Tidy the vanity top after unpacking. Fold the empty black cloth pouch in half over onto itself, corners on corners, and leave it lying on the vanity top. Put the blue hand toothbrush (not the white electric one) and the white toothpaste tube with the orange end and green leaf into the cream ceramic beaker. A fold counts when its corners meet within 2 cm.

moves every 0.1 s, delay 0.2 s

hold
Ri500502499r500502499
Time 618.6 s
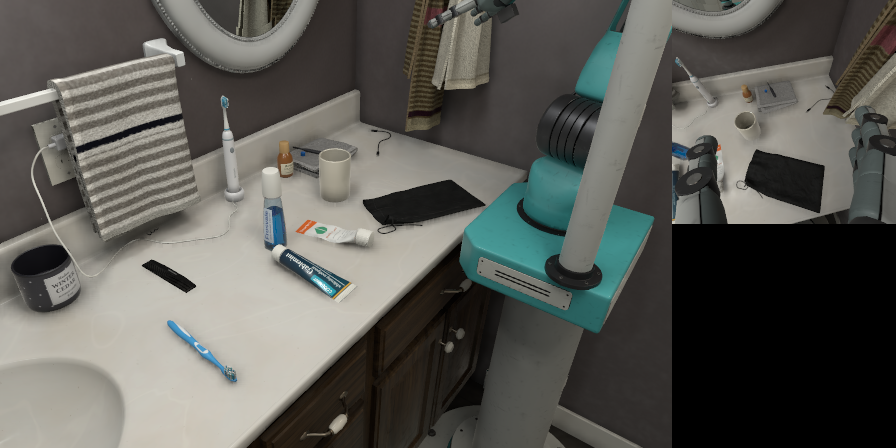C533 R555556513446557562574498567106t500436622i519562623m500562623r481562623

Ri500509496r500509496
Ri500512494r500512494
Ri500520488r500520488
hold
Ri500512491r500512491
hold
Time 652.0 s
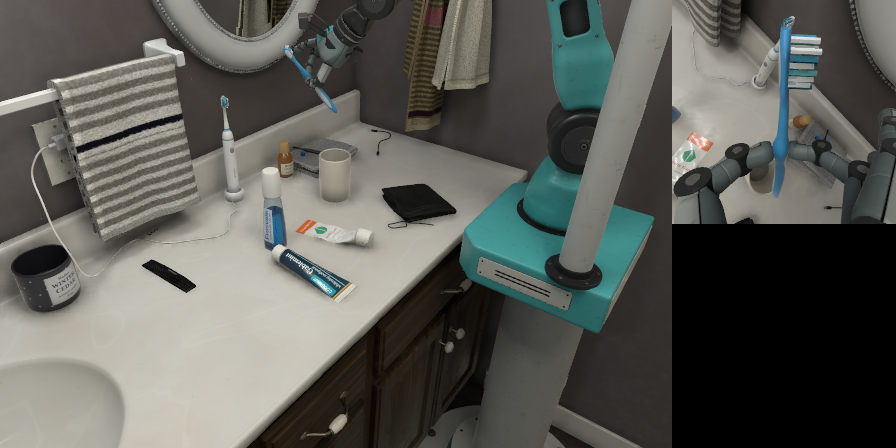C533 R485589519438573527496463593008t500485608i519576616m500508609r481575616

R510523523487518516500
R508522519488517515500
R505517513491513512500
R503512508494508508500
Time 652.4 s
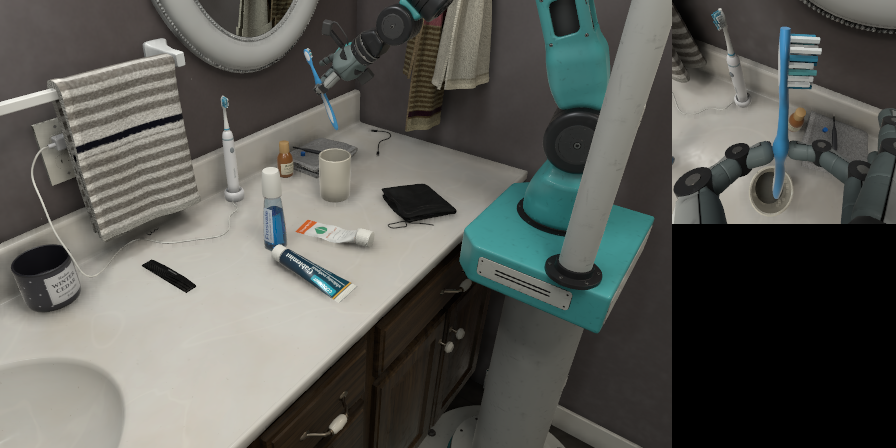C533 R490598531429563532530486594008t500485608i519576616m500508609r481575616

R502506504497504504500
hold
hold
hold
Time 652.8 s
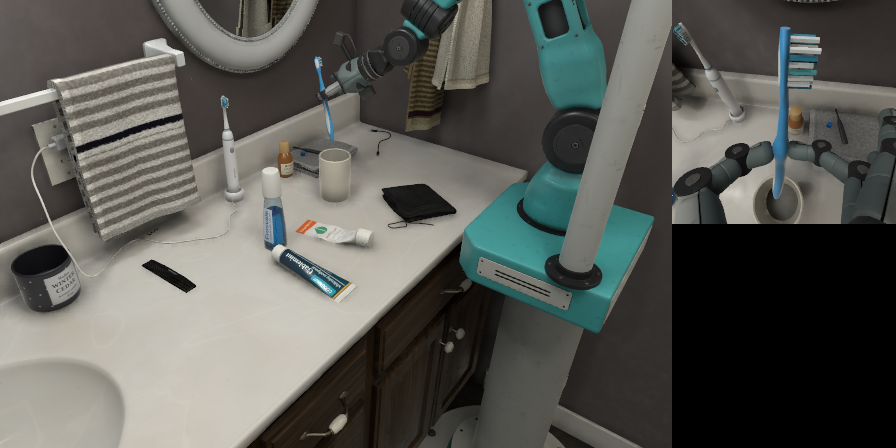C533 R491603535426557536544501590008t500485608i519576616m500508609r481575616

R499504500500500499500
R500510500
R501519499500500499500
R502527498500500499500
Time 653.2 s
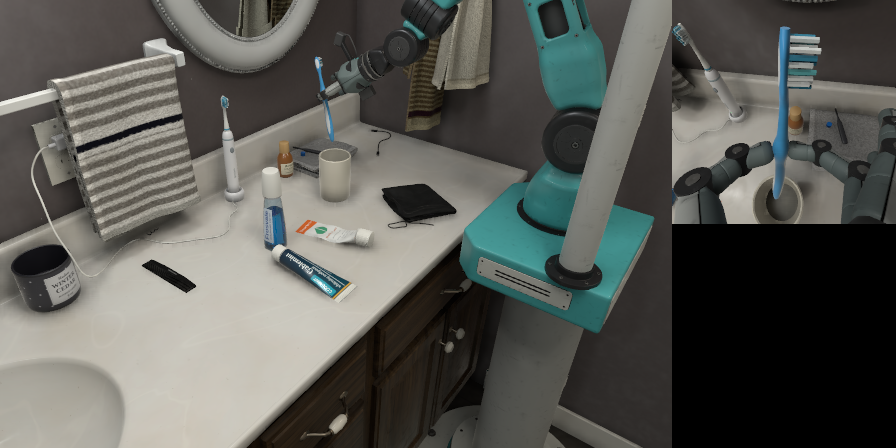C533 R491604535426557536544500590008t500485608i519576616m500508609r481575616

R503533496
R504536495
R504535495
R504533495
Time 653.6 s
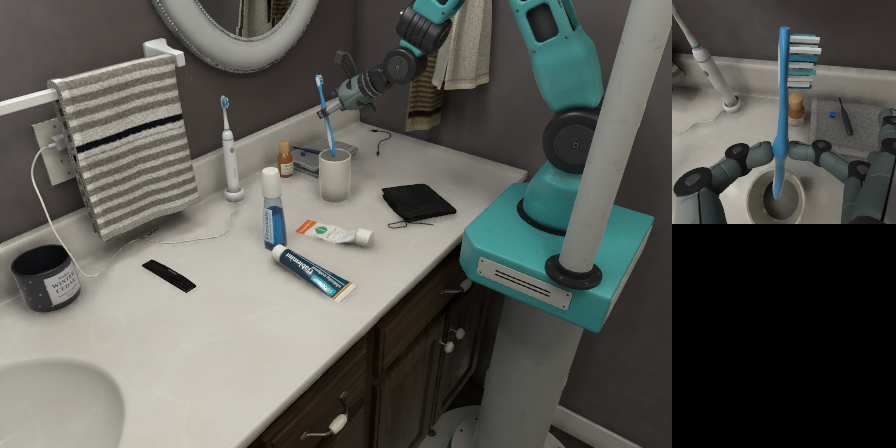C533 R492615534427558536544500590008t500485608i519576616m500508609r481575616

R504527496
R503521497
R501514498
R500508499
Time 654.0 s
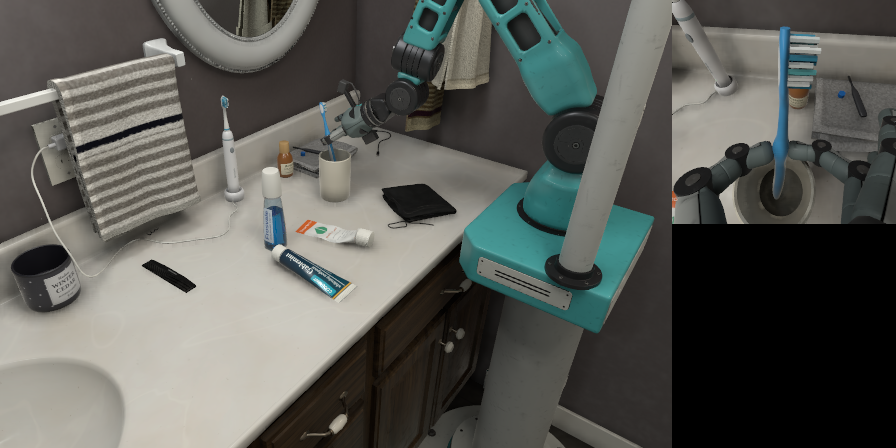C533 R494629532427558536544500590008t500485608i519576616m500508609r481575616

R500503499
hold
R501500500
hold
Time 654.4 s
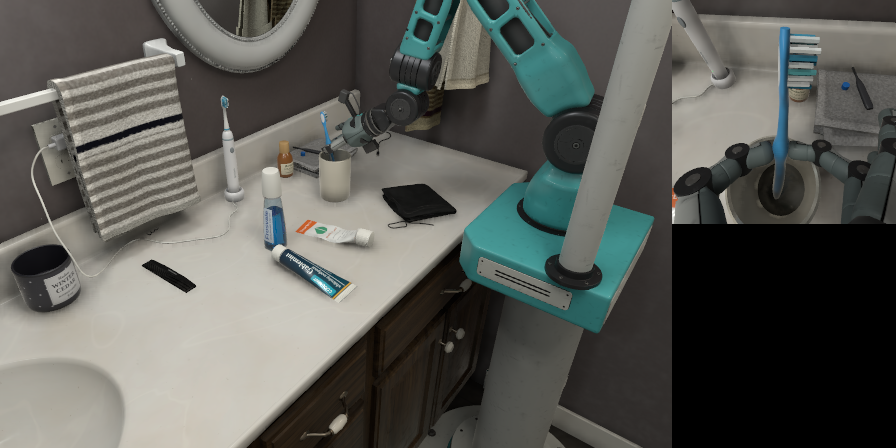C533 R494633531427558536544500590008t500485608i519576616m500508609r481575616

Rm500498499
Rt500501500m500499500
Rt500499500m500501500
hold
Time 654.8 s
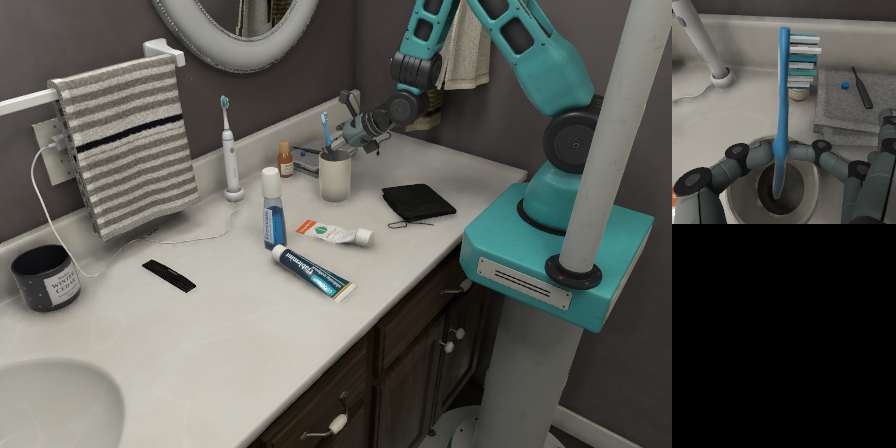C533 R495633531427558536544500590008t500485608i519576616m500508609r481575616

Rt500498500
Rm500501500
Rt500496500m500503500
Rt500494500i500503498m500509500r500504498
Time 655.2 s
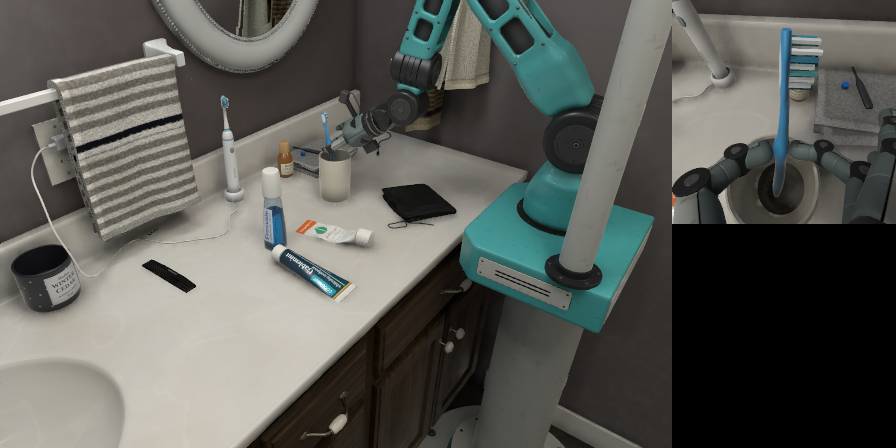C533 R495633531427558536544500590011t500484608i519576616m500510610r481575616

Rt500494500i500506495m500509499r500507496
Rt500496500i500508494r500508495
Rt500499500i500507495r500506495
Rm500502500r500504496
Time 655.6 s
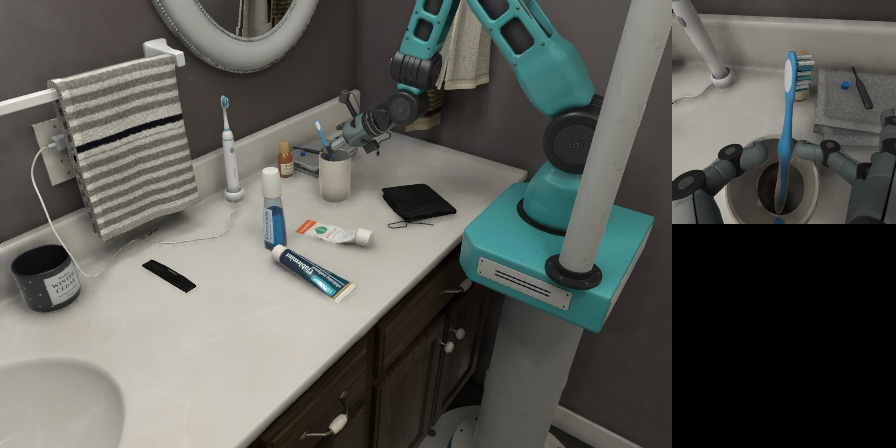C533 R495633531427558536544500590021t500480608i519578615m500516610r481579614

Ri500502498r500503497
Ri500501499r500502498
R500499500r500502498
R502496499i500503497
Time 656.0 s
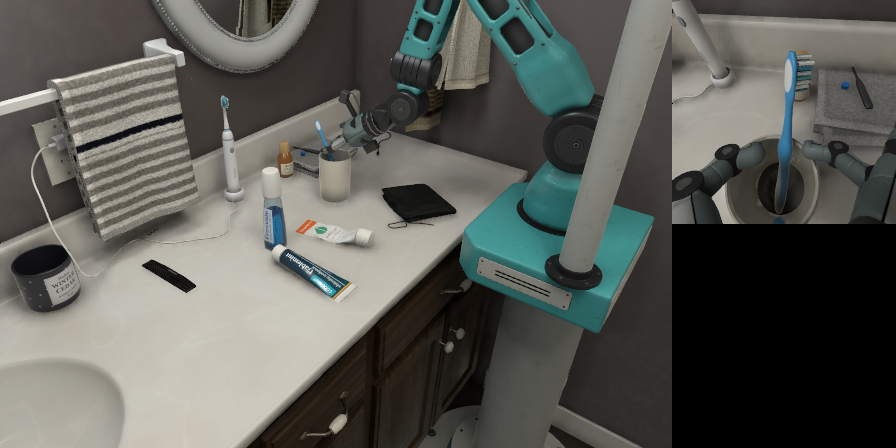C533 R495633531427558536544500590026t500478608i519585609m500519609r481582612

R504493498i500503497r500502498
R508487496r500502498
R509483495i500503497
R506488497r500503497
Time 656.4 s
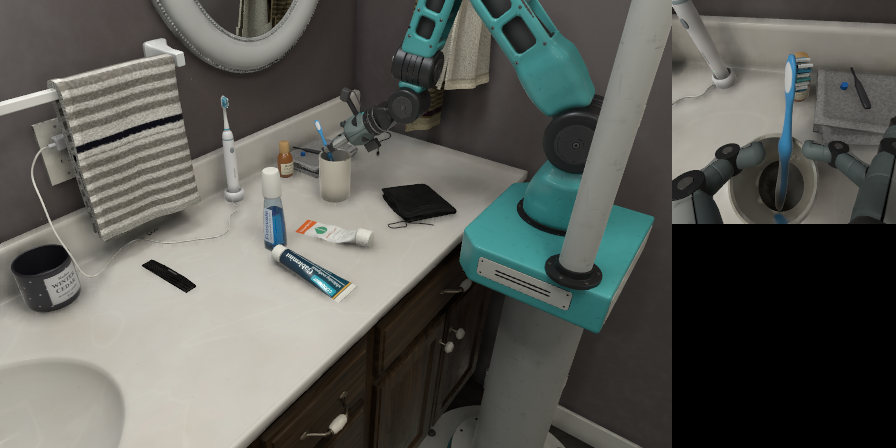C533 R495631531427558536544500590026t500479608i519584610m500520609r481581613

R502497499
hold
R500500500
Rr500505496
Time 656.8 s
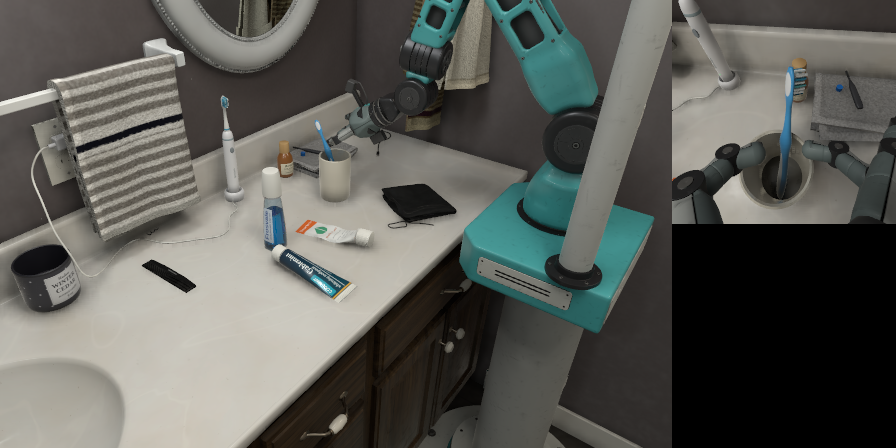C533 R498626529427558536544500590026t500479608i519584610m500520609r481580614

Rt500496505m500505505
Rt500483514m500518513
Rt500467515m500533514r500504497
Rt500466510m500536509
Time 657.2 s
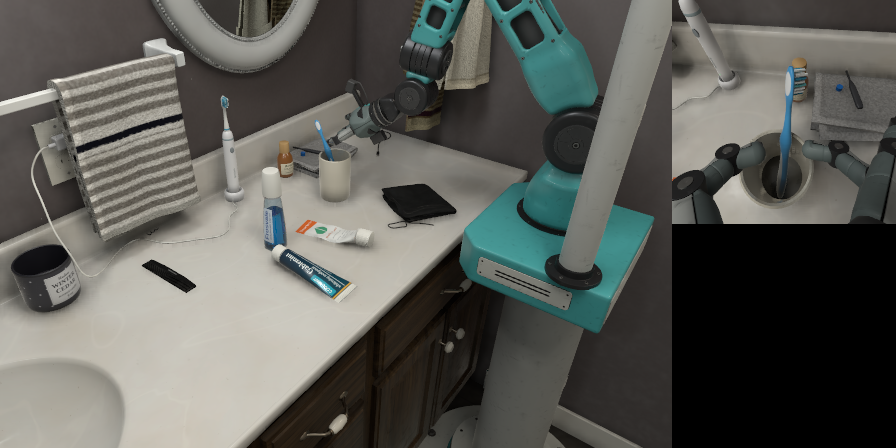C533 R498626529427558536544500590028t500478609i519584610m500520610r481582612

Rt500471502m500524503r500502498
Rt500482498m500514499r500502498
hold
Rt500496499
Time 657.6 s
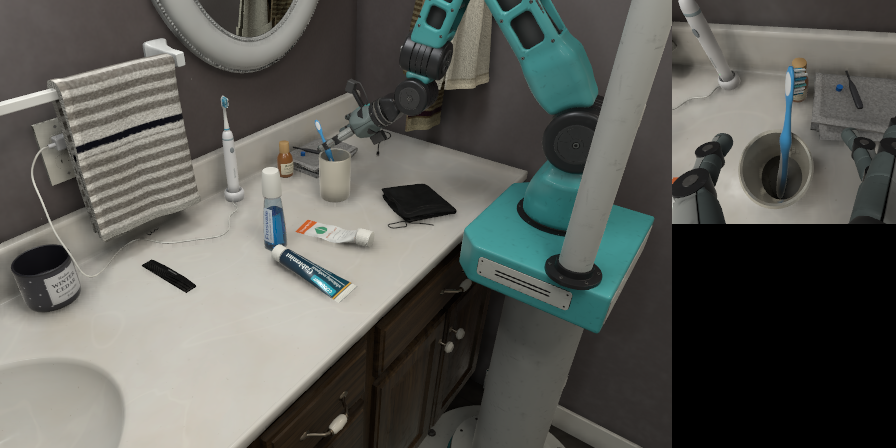C533 R498626529427558536544500590098t500445623i519584610m500557624r481584610

R501499499t500502500i500502498m500498500
R503495496500500499500t500506500m500494500
R507489490499500498500t500509500m500491500
R513483479498500495500t500510500m500490500
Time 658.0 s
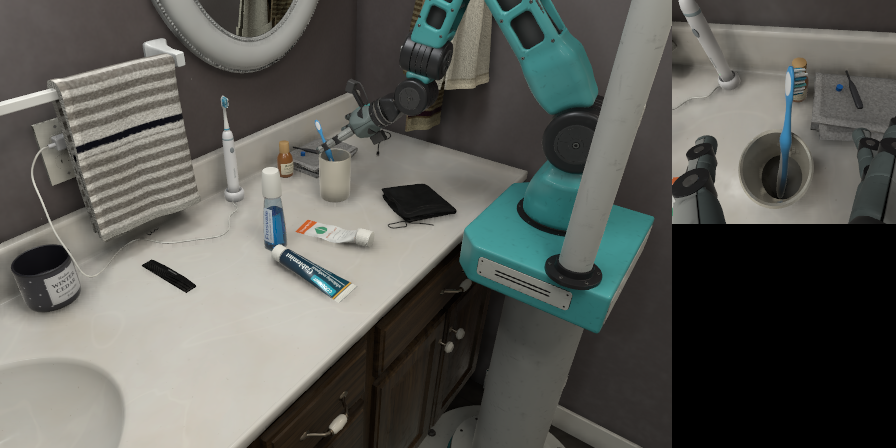C533 R498626529427558536544500590106t500437622i519584610m500562623r481584610

R517481468496500492500t500510500m500489500
R517484458495500489500t500509500m500489500
R516491453494500488500t500507500m500489500
R514499451494501488500t500506500m500489500
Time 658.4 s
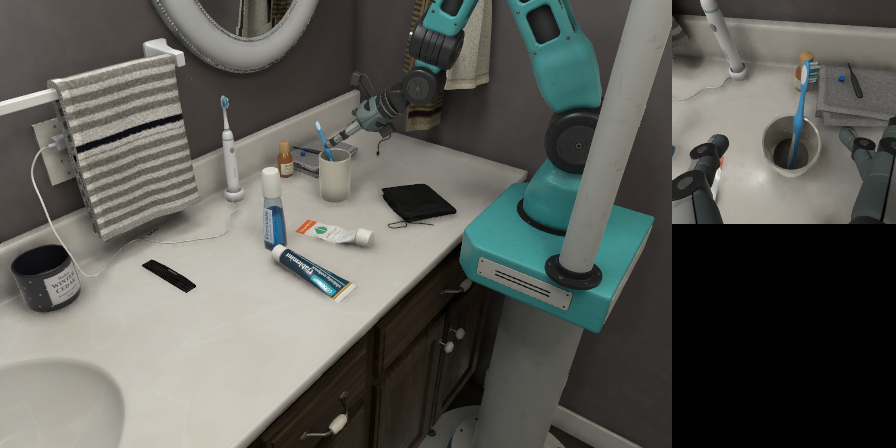C533 R503620521431564534544500590088t500447622i519584611m500551623r481584610

R513506450494501487500t500506500m500489500
R511513450495500487500t500507499m500496500
R509519453495500488500t500508499m500495500
R508527456494500488500t500508500
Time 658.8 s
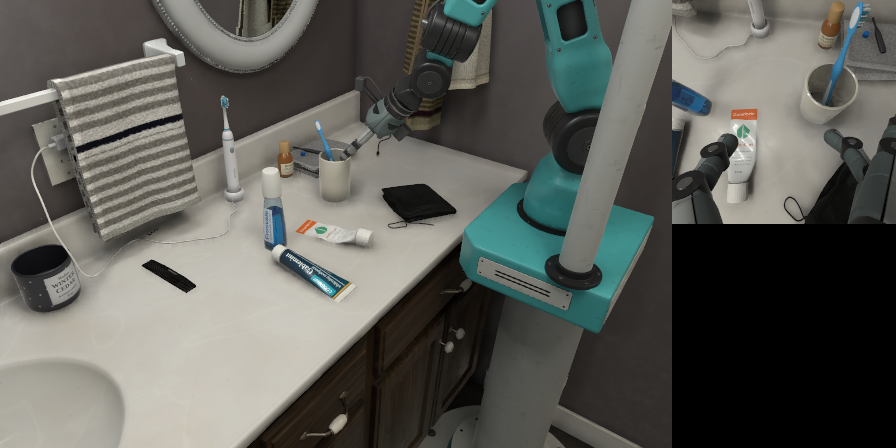C533 R510619499445579528544499590069t500454622i519584611m500538623r481584610

R507533461494500488500t500499500m500498500
R505538469495500489500t500501500i500501499m500492499r500501499
R504538475495500491500t500498500i500503498m500499500r500502498
R503530483496500494500t500502500
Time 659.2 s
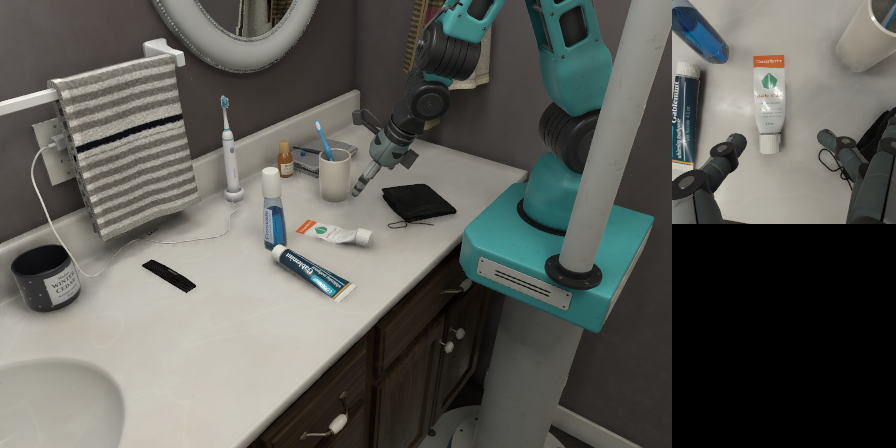C533 R514630480460589522544498590058t500461622i519584611m500534623r481585610

R502520491498500496500t500504500r500502498
R501510497
R500503499
Rt500499500m500499500
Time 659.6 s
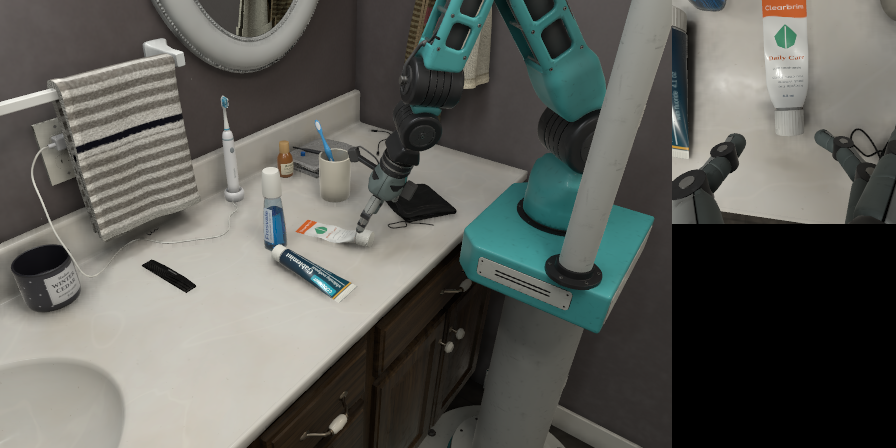C533 R516643472470594518544498590056t500461622i519585609m500532623r481584610

Rt500503499i500499501m500494499r500502498
R500500501t500501500i500501500m500501500
R500502503500501499500t500502500m500499500
R500504505499502499500t500502500m500503500r500503497
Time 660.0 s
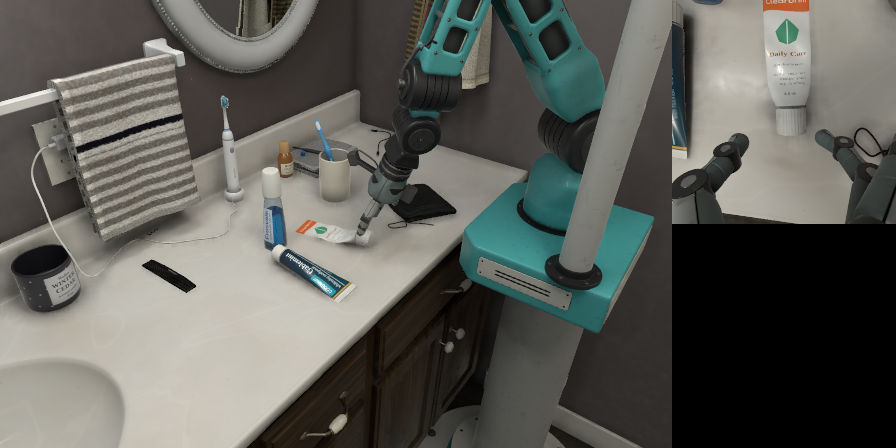C533 R516644472470594517544498590053t500463622i519586609m500531623r481584611

R499507506499503500500
R499510506t500501500
R499513504500501500500
R498514502500501500500
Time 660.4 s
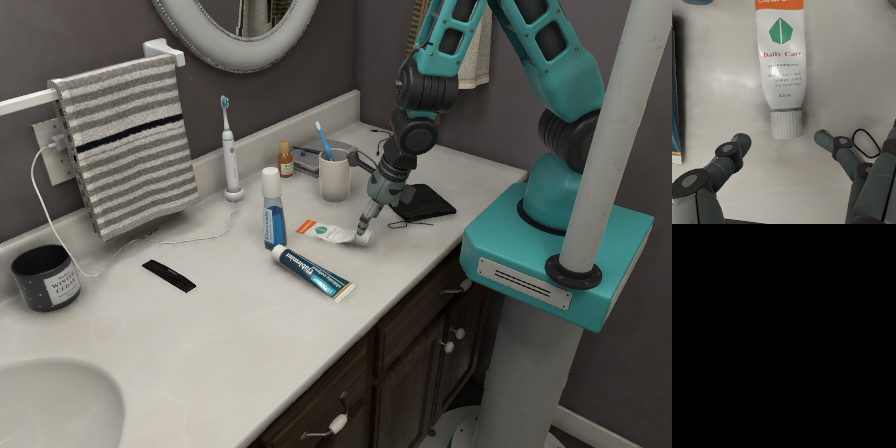C533 R516646474471594517547498588052t500465622i519585609m500532623r481583611

R497513501
R498512501
R499510501
R499506501
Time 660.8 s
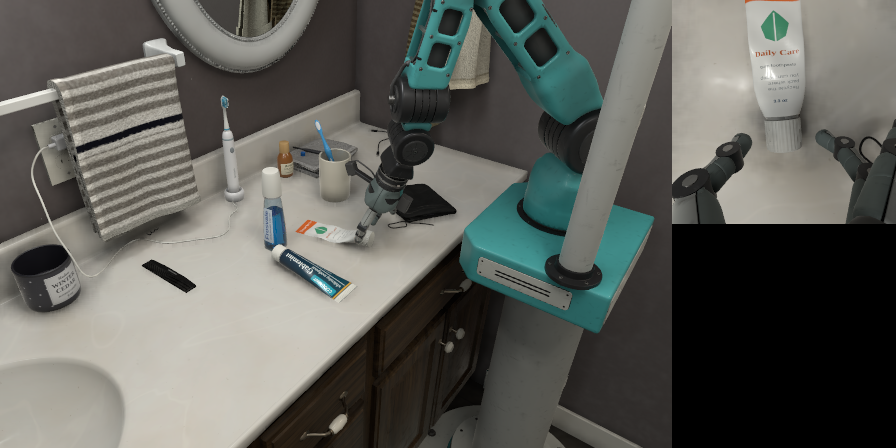C533 R515652475471594518548498588052t500466622i519585609m500532623r481583611

R500503501
hold
R500500500
hold
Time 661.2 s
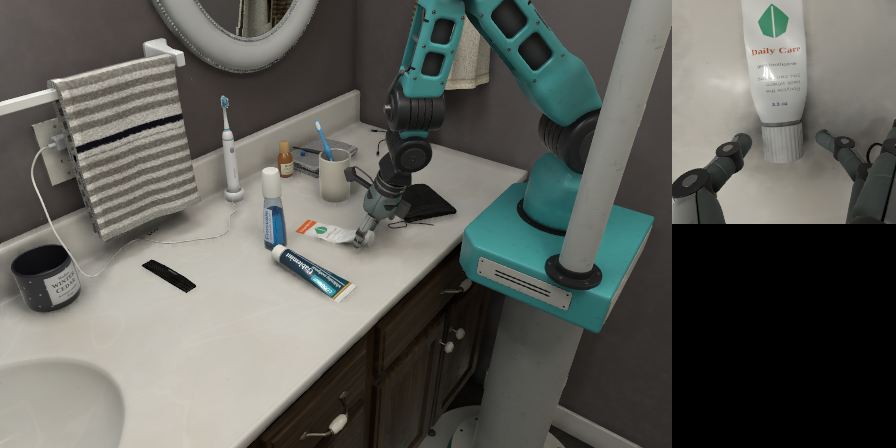C533 R515655475471594518548498588052t500466622i519585609m500532623r481583611

Rt500502500i500501499m500498500r500503497
Rt500505500m500495500
R500500499
Rt500505500m500495500
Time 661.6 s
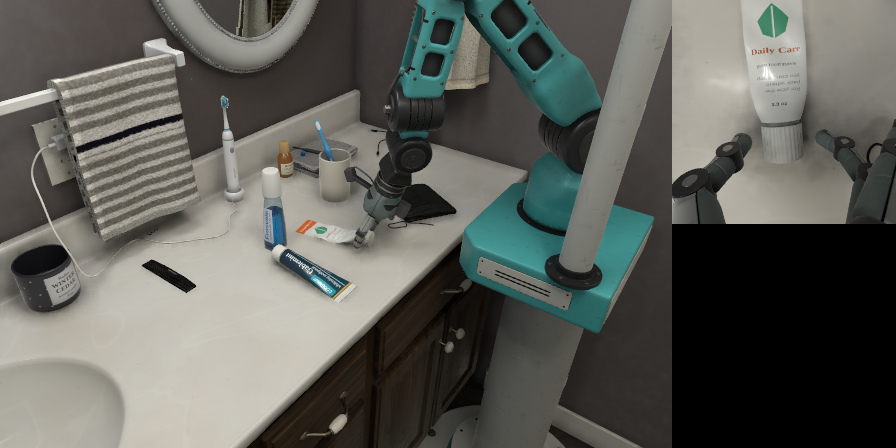C533 R515655475471594518548498588052t500466622i519585609m500532623r481583611

Rt500505500m500495500
Rt500505500m500495500
Rt500505500m500495500
Rt500505500m500495500
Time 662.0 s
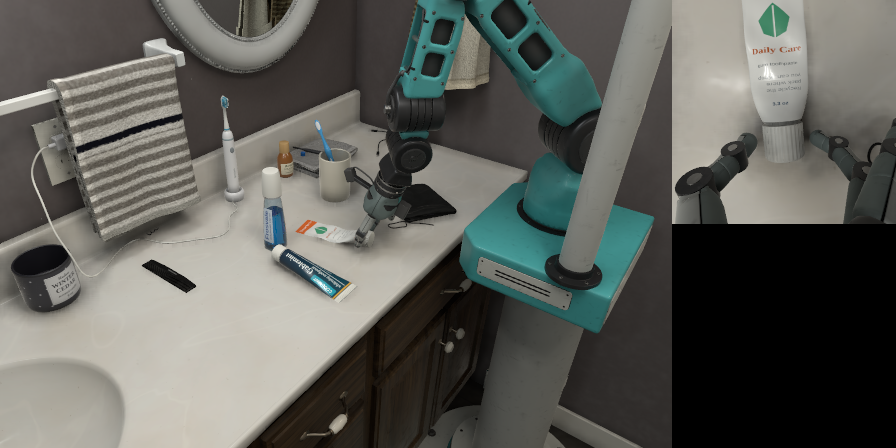C533 R515655475471594518548498588041t500471622i519585610m500527623r481583612

Rt500505500m500495500
Rt500505500m500495500
Rt500506500m500495500
Rt500503499i500501499m500496499r500503497
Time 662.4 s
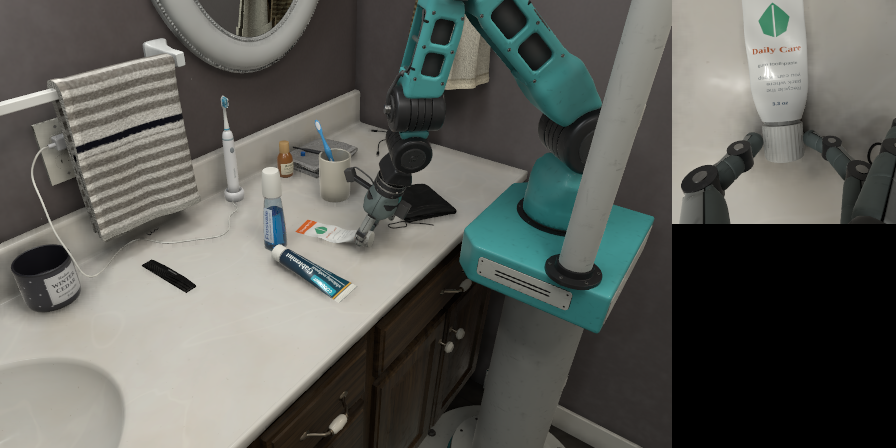C533 R515655475471594518548498588031t500476622i519585610m500521623r481583612

Rt500504498i500499501m500492497r500501499
R500499500i500497503m500493498r500499501
R500497500t500505499m500493498r500499501
R499492500i500497502m500494499
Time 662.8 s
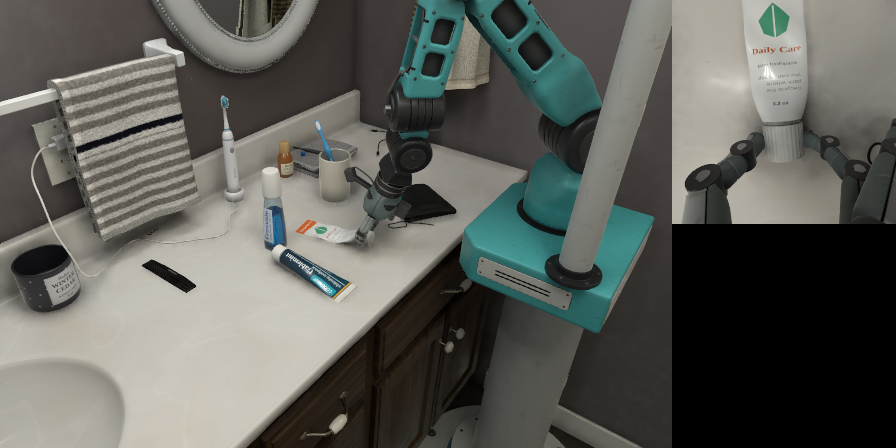C533 R515655475471594518548498588028t500477622i519584610m500520623r481582612

R499483501501500502500
R500473502502500504500t500504499i500499501m500495499
R500463502504500507500i500497502
R499456504505500509500
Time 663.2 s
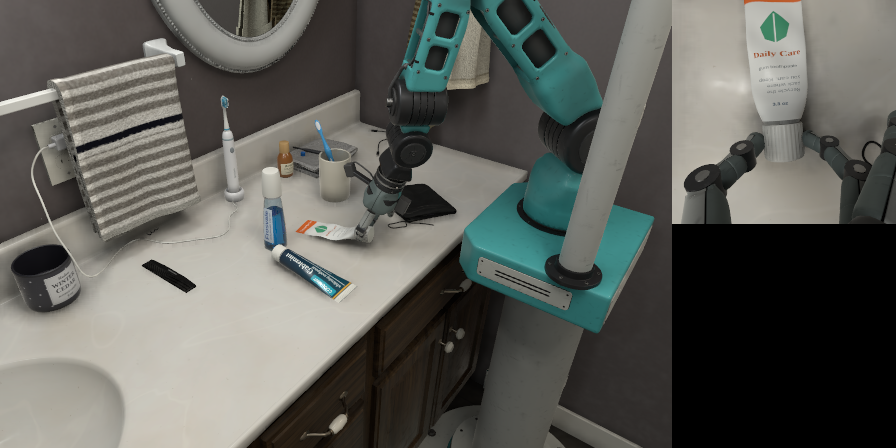C533 R515651475470594518548498588028t500478622i519581613m500520623r481581613

R498453506506500510500i500499500r500501499
R497452508506500511500i500500499
R497453511506501511500t500503500i500501499
R496453513507501512500
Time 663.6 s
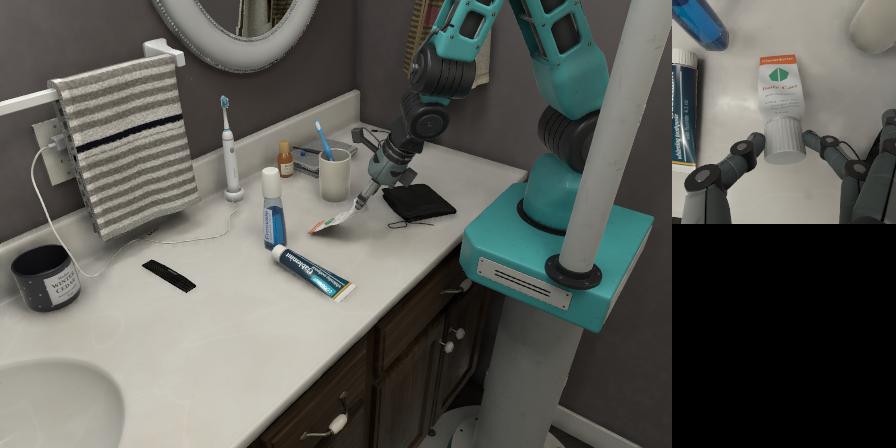C533 R514632477458588524548498588028t500478622i519578615m500521623r481581613

R495454515507502513500
R494455518508504513500
R493456521508506512500
R492459524506508509500
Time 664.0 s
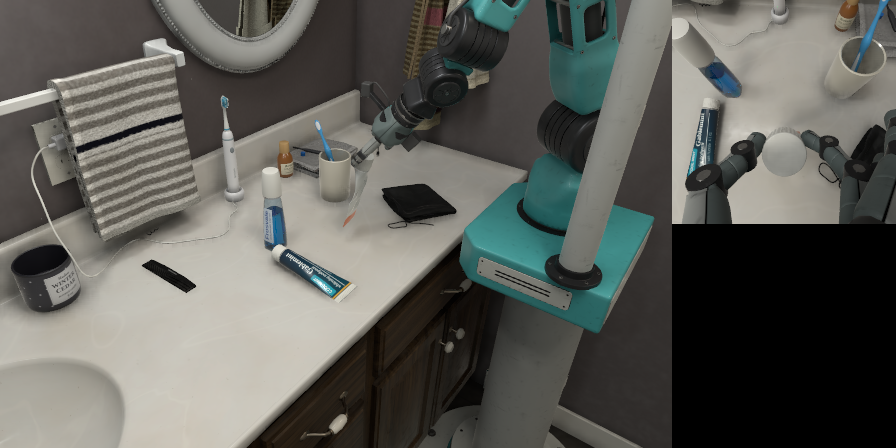C533 R512612483444576533550499587027t500478622i519579614m500520623r481580614

R491463528502508503500
R490468530497508496500
R490474531492509490500
R490480532488509485500
